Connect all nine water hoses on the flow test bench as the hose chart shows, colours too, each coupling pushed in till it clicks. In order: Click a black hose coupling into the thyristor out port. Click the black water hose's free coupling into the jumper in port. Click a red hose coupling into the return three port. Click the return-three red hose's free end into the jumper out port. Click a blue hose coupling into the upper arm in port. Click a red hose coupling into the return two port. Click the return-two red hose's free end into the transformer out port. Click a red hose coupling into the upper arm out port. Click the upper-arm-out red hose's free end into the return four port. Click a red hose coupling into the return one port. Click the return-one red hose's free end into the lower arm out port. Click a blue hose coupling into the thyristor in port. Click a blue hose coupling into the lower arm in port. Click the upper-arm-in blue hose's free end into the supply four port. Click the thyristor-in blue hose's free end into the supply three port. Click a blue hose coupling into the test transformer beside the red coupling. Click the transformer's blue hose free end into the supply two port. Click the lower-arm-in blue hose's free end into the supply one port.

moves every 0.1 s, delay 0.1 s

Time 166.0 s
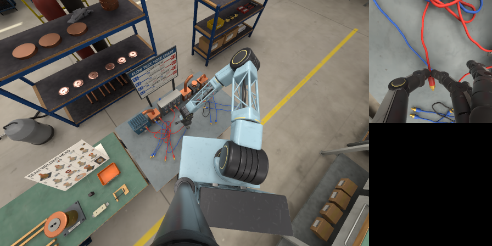C568 R504774364498600508452492587000t500487676i530594676m500510679r470594676e578619384 E505568

R503499530503465502500
R503499531503465501500
R504500530503465502500
R505501530502464502500e475473499
R507502530502464503500e469473499
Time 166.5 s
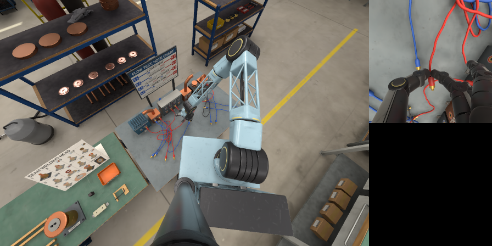C568 R505774378490599509413487547000t500487676i530594676m500510678r470594676e571607385 E505568

R506502531502465503500
R505503531501465503500
R504504531501465503500
R502505532501465503500
R500507531500465502500
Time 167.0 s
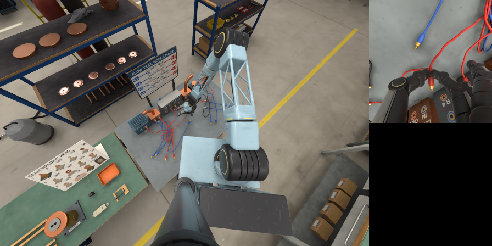C568 R507776393480598502403481485000t500487676i530594676m500510678r470594676e552597384 E505568

R496509532500466502500
R491511533500469502500
R488512529500480501500
R486511523500491501500
R490508512501498500500
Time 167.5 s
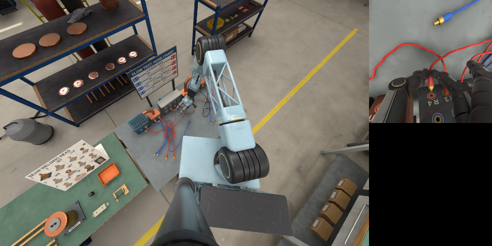C568 R503781408478597490423477441000t500487676i530594676m500510678r470594676e530602382 E505568

hold
hold
hold
hold
hold
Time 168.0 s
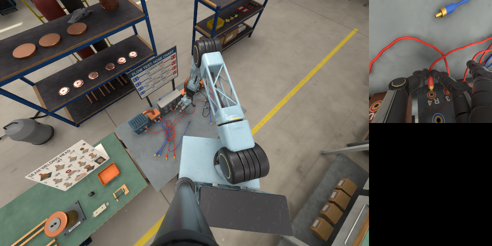C568 R502783410478597491423477441000t500487676i530594676m500510678r470594676e527605382 E505568

hold
R497500503499500499500
R494501507
R491501508499499499500
R493501507499499499500
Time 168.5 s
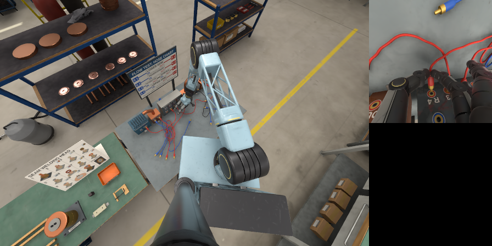C568 R500783412479597490422477441000t500487676i530594676m500510678r470594676e524606382 E505568

R494500507
R495500507
R495499506
R497500505
hold
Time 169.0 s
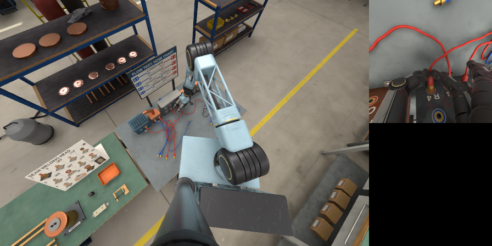C568 R497783415480597489423477441000t500487676i530594676m500510678r470594676e518608381 E505568

hold
hold
hold
R498498501503498502500
R497497502505495504500
R497497503505495504500
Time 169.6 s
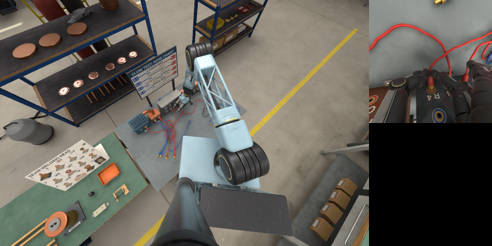C568 R497783415479597491424478439000t500487676i530594676m500509678r470594676e522608382 E505568

R496497504504496504500
R493498506
R493499509
R491499510t500518491i500501499m500472485r500501500
R491498512t500515493i500504498m500477489r500504499
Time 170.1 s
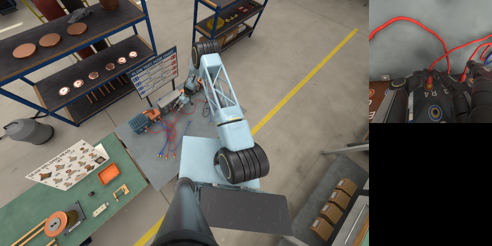C568 R495783417476597493428477435000t500487676i530594676m500510678r470594676e524608383 E505568

R491498511t500511495i500507497m500483492r500507497
R495499507t500507497i500510495m500489495r500509495
R499499502t500506498i500511494m500490496r500511494
R502499497i500511494r500511493
R503499497i500509495r500509494
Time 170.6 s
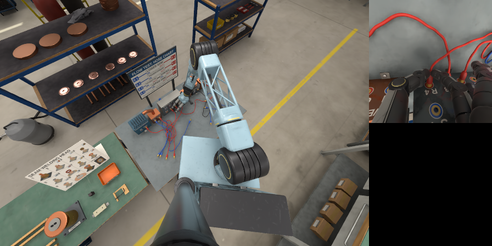C568 R495783417476597493428477435000t500487676i530606670m500511679r470607670e524607382 E505568

Ri500506496r500506496
Rt500507497i500502498m500488495r500503498
Rt500508497m500487495
Ri500499501m500486494r500498501
Rt500509496i500498501m500485493
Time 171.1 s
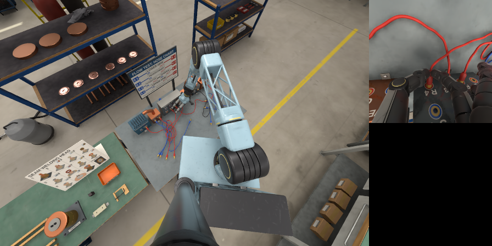C568 R495783416475597494428477434000t500487676i530613666m500511679r470614665e526607382 E505568

Rt500506497i500501500m500488495r500501500
Rt500498498i500506495m500499497r500507495
R501498500t500491499i500511492m500508499r500510492
R501497500t500490500i500505496m500510499r500509492
R502490498500498500500t500491501i500505496m500510501
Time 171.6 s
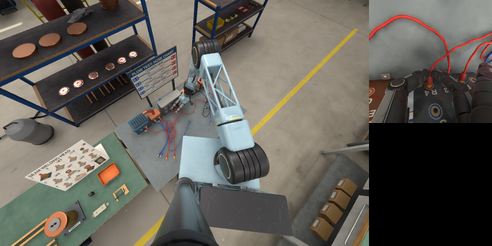C568 R495782416475597494428477434008t500483675i530618663m500515678r470620661e526607382 E505568

R502482494500496499500i500505496m500505501
R501475485501487498500t500498500i500504496
R498473474501477498500e477469487
R494478465501470497500i500504497e465472483
R490485460502466496500i500503497e455479480
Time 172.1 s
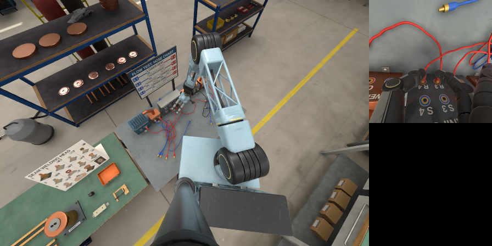C568 R495772409479597490444480419021t500477676i530621660m500521678r470624657e519594378 E505568

R487492457502464496500e454484479
R486496456503464496500i500501499e454488478
R487499456503464496500e455491477
R486500455503464497500e458492477
R486500456504464498500e461493477
